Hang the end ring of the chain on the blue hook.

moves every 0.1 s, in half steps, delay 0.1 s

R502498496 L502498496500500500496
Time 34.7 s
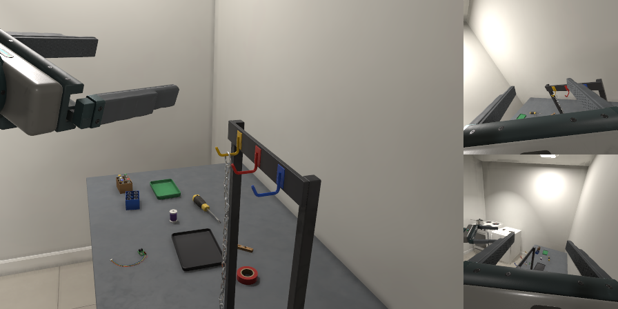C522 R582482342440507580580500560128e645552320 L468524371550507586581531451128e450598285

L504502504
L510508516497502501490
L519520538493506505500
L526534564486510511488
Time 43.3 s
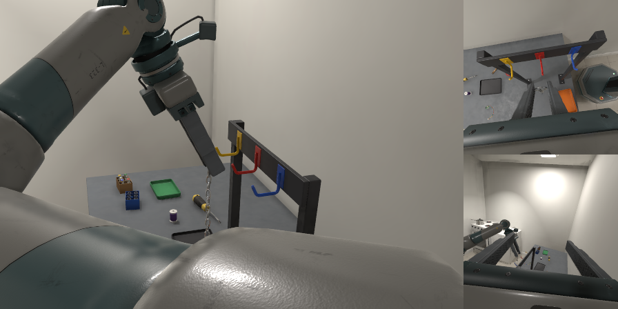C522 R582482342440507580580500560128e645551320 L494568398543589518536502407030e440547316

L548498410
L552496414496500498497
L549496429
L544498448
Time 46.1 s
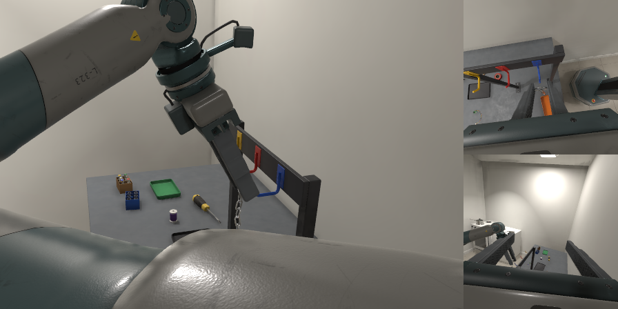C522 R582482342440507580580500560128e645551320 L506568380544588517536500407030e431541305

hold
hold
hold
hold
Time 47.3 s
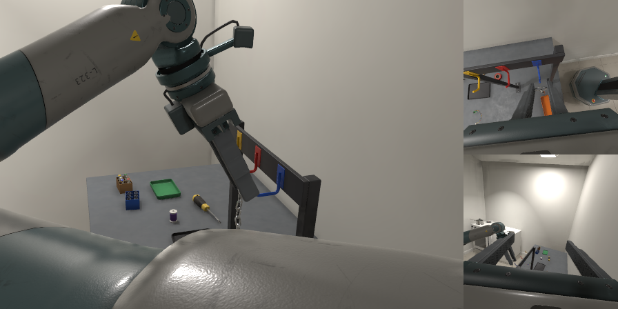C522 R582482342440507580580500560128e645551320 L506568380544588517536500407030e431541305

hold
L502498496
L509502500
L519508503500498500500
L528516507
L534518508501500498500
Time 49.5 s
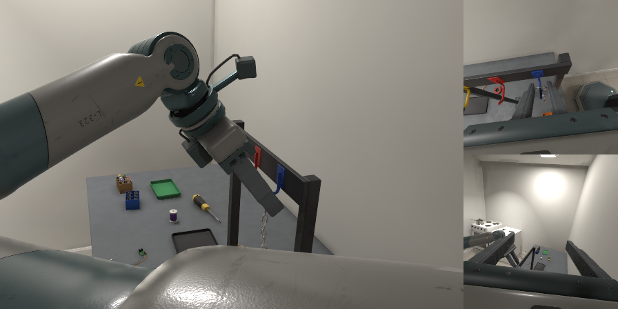C522 R582482342440507580580500560128e645551320 L516576384557579522536500407030e431547302

hold
hold
hold
hold
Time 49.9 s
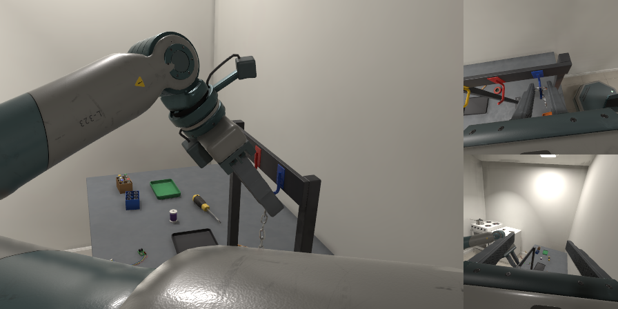C522 R582482342440507580580500560128e645551320 L517576384557579522536500407030e431547302

hold
hold
L502498496500500500516
hold
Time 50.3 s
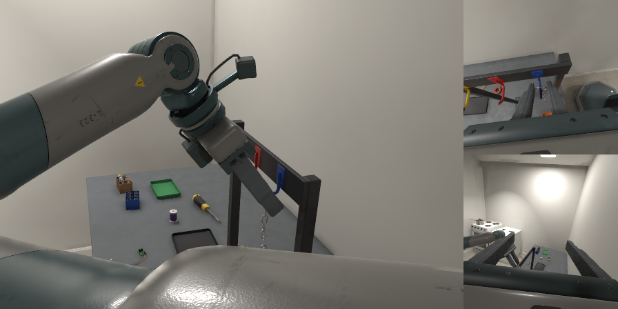C522 R582482342440507580580500560128e645551320 L517576384557579522536500407030e431547302

hold
hold
L498492495500500500508
L493484492
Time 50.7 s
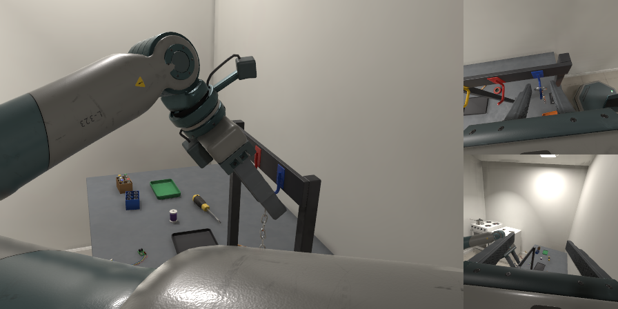C522 R582482342440507580580500560128e645551320 L517576384557579522536500407046e431547302

L479466487500500500508
L462446481
L447424476500500500508e476448468
L438410471e482464473
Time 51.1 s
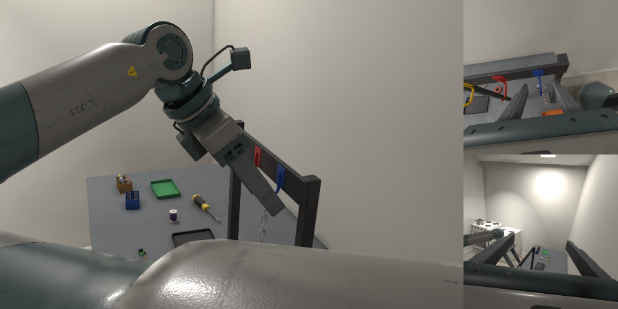C522 R582482343440507580580500560128e645551320 L514572383557579522536500407062e429542300

L441412470500500500500e488488479
L451426473
L465450480
L482470487
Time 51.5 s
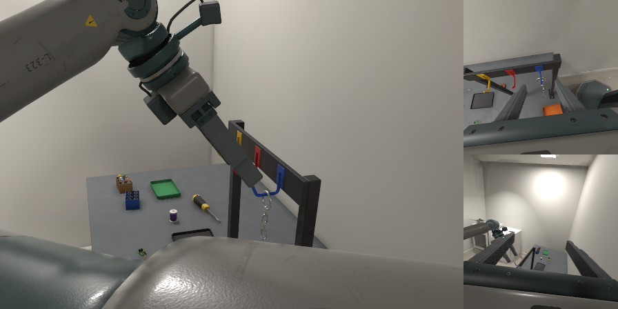C522 R581482342440507580580500560128e645551320 L504558379557579522537500407070e426538296

hold
hold
hold
hold
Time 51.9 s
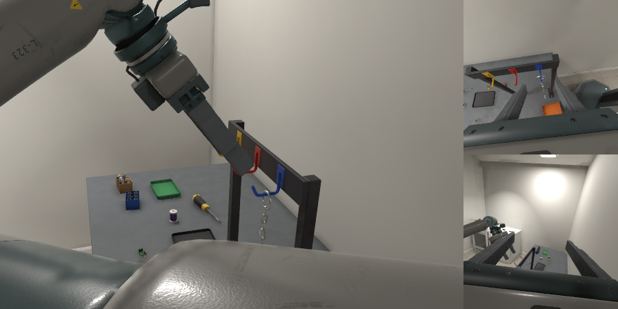C522 R582482343440507580580500560128e645551320 L502555378557579522536500407070e426539296

L500498496
hold
L500500496
L500500496
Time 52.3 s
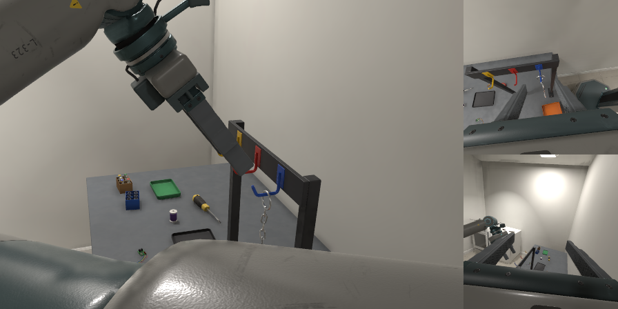C522 R582482342440507580580500560128e645551320 L502555378557579522536500407070e426539296

hold
hold
hold
hold
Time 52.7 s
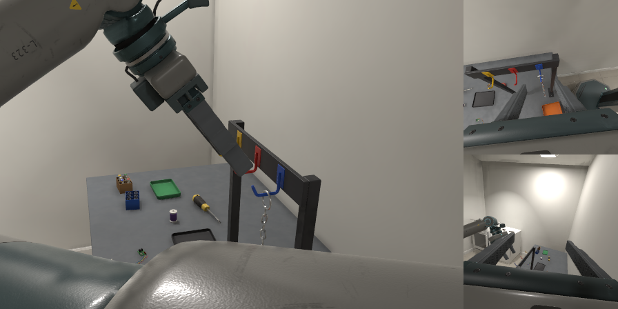C522 R582482342440507580580500560128e645551320 L501555378557579522536500407070e426539296

hold
hold
hold
hold
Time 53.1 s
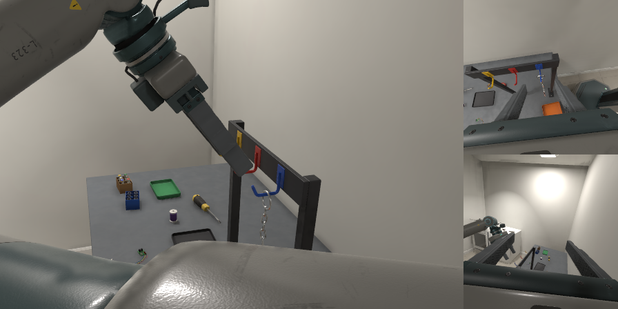C522 R582482342440507580580500560128e645551320 L501555378557579522536500407070e426539296

hold
hold
hold
hold
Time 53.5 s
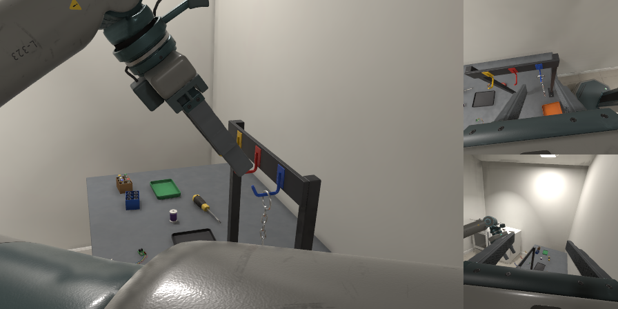C522 R582482342440507580580500560128e645551320 L501555378557579522536500407070e426539296

done
